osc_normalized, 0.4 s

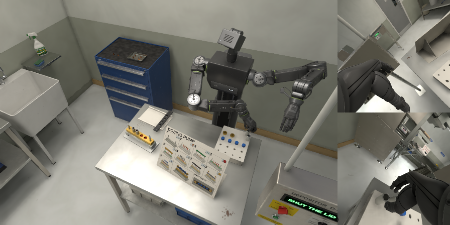R 261 254 1025, 0 -1 -100, 14 99 -1, 31, tips 13 17 104, 20 62 105, 5 62 105, -8 34 55, -18 33 50. L 391 414 1303, 0 0 -100, -100 0 0, 81, tips 13 10 103, 18 -89 104, 3 -90 105, -11 -90 102, -24 -88 86. Base. Camera 1322 306 2197, -58 -38 -72, -50 87 -5

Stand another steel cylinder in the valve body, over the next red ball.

[0.001, 0.005, -0.004, 0.000, 0.000, 0.000, 0.23, 0.000, 0.000, 0.000, 0.000, 0.000, 0.000, 0.000, 0.000, 0.000, 0.000, 0.000, 0.000, 0.000, 0.000, 0.000, -0.001, -0.002, 0.000, 0.000, 0.000, 0.000, -1.00, 0.000, 0.000, 0.000, 0.000, 0.000, 0.000, 0.000, 0.000, 0.000, 0.000, 0.000, 0.000, 0.000, 0.000, 0.000, 0.000, 0.000, 0.000]
